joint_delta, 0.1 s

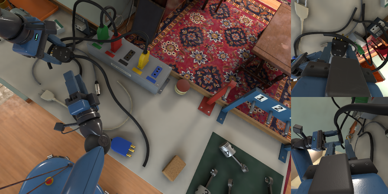R joints -23 3 73 118 -45 -52, 512 117 1010, 47 87 14, 40 -7 -91, 34. L joints 2 7 114 6 -98 115, 541 209 1028, 40 -9 -91, 83 44 33, 49. Torso joints 790. Camera 392 -179 1485, 40 15 -90, 58 -80 13

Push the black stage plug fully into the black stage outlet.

R485528474504516482500 L502501499503500506486
